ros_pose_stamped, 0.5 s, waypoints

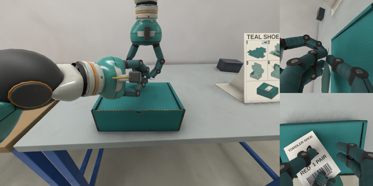R 541 -19 933, 0 -1 -100, 1 -100 1, 36, tips 0 -27 145, 12 26 147, -12 27 146. L 482 -12 938, 72 -63 -29, -38 0 -93, 0, tips 0 8 146, 12 -6 147, -12 -8 147. Base. Head 0 32. Camera 198 0 1060, 85 0 -52, 0 -100 0
right_pose: {position: {x: 0.5410, y: -0.0186, z: 0.9335}, orientation: {x: 1.000, y: 0.005, z: 0.000, w: 0.003}}
right_gripper: {position: 0.0365}
right_thumb: {thumb_x: 0.0000, thumb_y: -0.0271, thumb_z: 0.1454}
right_index: {index_x: 0.0115, index_y: 0.0263, index_z: 0.1465}
right_middle: {middle_x: -0.0115, middle_y: 0.0265, middle_z: 0.1465}
left_pose: {position: {x: 0.4816, y: -0.0116, z: 0.9376}, orientation: {x: -0.421, y: 0.685, z: -0.568, w: 0.174}}
left_gripper: {position: 0.0000}
left_thumb: {thumb_x: 0.0000, thumb_y: 0.0079, thumb_z: 0.1456}
left_index: {index_x: 0.0115, index_y: -0.0061, index_z: 0.1466}
left_middle: {middle_x: -0.0115, middle_y: -0.0080, middle_z: 0.1471}
base: {forward: 0.0000, left: 0.0000, turn_left: 0.000}
head: {pan: 0.000, tilt: 0.551}

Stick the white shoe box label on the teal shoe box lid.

right_pose: {position: {x: 0.5410, y: -0.0185, z: 0.9336}, orientation: {x: 1.000, y: 0.004, z: 0.000, w: 0.003}}
right_gripper: {position: 0.0366}
right_thumb: {thumb_x: 0.0000, thumb_y: -0.0271, thumb_z: 0.1452}
right_index: {index_x: 0.0115, index_y: 0.0262, index_z: 0.1466}
right_middle: {middle_x: -0.0115, middle_y: 0.0264, middle_z: 0.1466}
left_pose: {position: {x: 0.4624, y: -0.0102, z: 0.9055}, orientation: {x: -0.457, y: 0.696, z: -0.539, w: 0.126}}
left_thumb: {thumb_x: 0.0000, thumb_y: 0.0045, thumb_z: 0.1442}
left_index: {index_x: 0.0115, index_y: -0.0019, index_z: 0.1450}
left_middle: {middle_x: -0.0115, middle_y: -0.0050, middle_z: 0.1451}
